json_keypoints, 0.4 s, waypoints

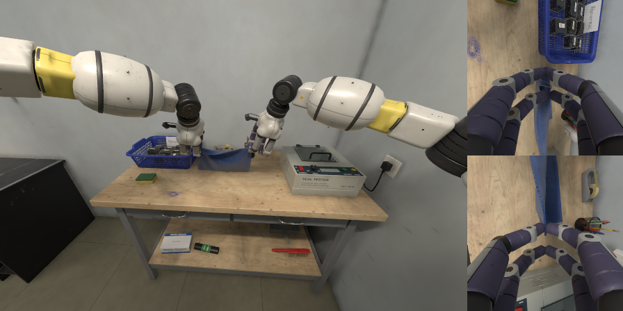R 896 -135 202, 39 22 -90, 92 -9 38, 0, tips 30 -11 235, 29 13 236, -29 9 234, -29 -9 235. L 913 196 198, 56 14 -81, 83 -7 56, 0, tips 30 10 235, 29 -9 236, -29 -3 233, -29 23 233. Camera 161 -2 559, 88 -2 -47, -2 -100 0
{"right": {"points": [849.1, -161.2, 309.1, 886.4, -133.9, 197.9, 904.9, -135.7, 205.5], "thumb": [30.0, -11.1, 235.1], "index": [29.5, 13.1, 235.6], "middle": [-29.5, 9.3, 234.5], "ring": [-29.5, -9.5, 234.5]}, "left": {"points": [845.1, 179.0, 296.1, 920.9, 195.2, 203.9, 904.4, 196.7, 192.8], "thumb": [29.5, 9.6, 235.1], "index": [29.5, -9.0, 235.8], "middle": [-29.5, -3.5, 232.5], "ring": [-29.5, 22.6, 233.5]}}

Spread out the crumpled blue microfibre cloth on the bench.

{"right": {"points": [766.4, -154.8, 222.2, 815.9, -127.7, 115.8, 833.4, -129.4, 125.4], "thumb": [29.5, 14.4, 222.3], "index": [29.5, -24.2, 216.0], "middle": [-29.5, -24.2, 215.9], "ring": [-29.5, 24.3, 216.6]}, "left": {"points": [766.1, 186.7, 216.8, 850.2, 201.3, 131.7, 834.4, 202.6, 118.8], "thumb": [29.5, -16.0, 222.5], "index": [29.5, 28.0, 214.9], "middle": [-29.5, 25.1, 217.0], "ring": [-29.5, -8.4, 219.7]}}
